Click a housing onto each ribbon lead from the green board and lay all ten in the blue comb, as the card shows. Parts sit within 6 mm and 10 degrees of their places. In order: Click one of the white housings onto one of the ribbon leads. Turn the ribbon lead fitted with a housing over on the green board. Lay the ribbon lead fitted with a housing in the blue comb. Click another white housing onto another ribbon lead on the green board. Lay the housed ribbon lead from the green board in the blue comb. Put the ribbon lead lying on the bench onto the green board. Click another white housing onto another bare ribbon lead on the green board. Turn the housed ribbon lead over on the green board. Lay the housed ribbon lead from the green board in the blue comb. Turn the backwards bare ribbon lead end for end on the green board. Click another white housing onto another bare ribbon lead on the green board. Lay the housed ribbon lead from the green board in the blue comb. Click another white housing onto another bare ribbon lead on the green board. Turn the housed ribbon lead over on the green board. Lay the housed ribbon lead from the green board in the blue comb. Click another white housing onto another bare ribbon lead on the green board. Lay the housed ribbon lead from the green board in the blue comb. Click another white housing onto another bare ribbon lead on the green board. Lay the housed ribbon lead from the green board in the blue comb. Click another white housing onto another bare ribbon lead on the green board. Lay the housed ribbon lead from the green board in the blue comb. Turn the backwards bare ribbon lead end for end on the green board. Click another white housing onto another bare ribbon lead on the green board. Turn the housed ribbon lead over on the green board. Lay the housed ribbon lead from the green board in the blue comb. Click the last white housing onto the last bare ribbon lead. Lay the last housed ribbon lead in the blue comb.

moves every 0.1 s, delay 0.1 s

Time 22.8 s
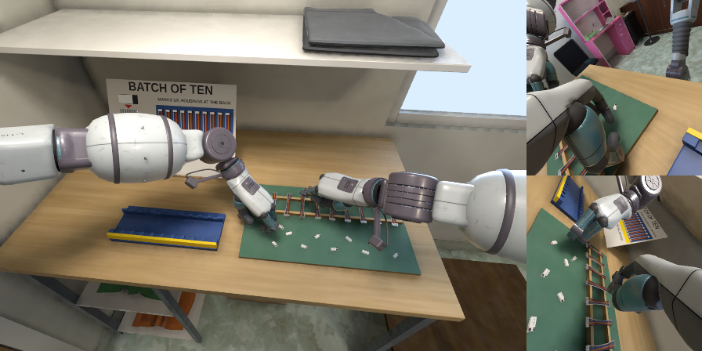C544 R542633361510590543418483555000t544595617i539631653m507549580e654557268 L491649348506600496415507552009t524463633i526421635m509446593e378557314 E500546

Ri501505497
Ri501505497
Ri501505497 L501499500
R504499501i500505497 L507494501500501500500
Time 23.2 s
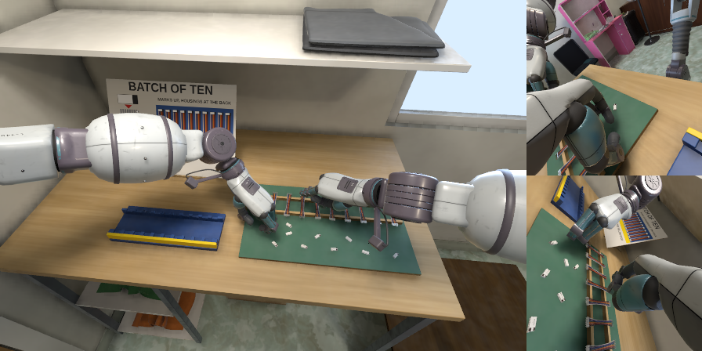C544 R542633361510590543418483555000t544595617i540631653m507549580e653557268 L491649348506600496415507552009t524463633i526421635m509446593e378557314 E500546

R509498503i500505497 L515490503500502500500
R518497505i500505497 L534491508500504500500
R525496506499500501500i501505497 L549497512500505501500e546503524
R523497506i501504497 L547505510500505501500e546505522
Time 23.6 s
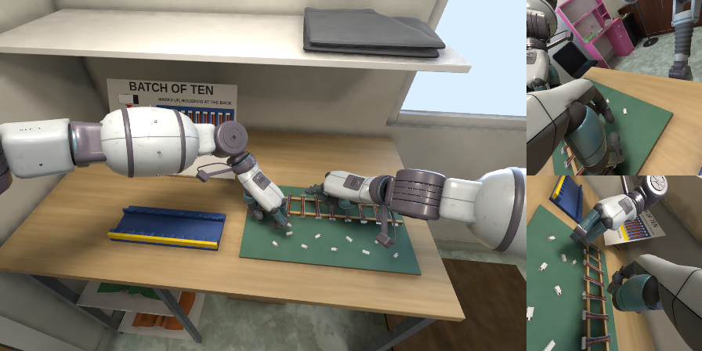C544 R549632362510590543418483555000t544595617i539632653m507549580e656554264 L503646351506600496417507556009t524463633i526421635m509446593e390558320 E500546

R517497505i501504497 L531510507500504500500e531506513
R508500502i501505497 L512510502
Ri501505497 L502504501
Ri501505497
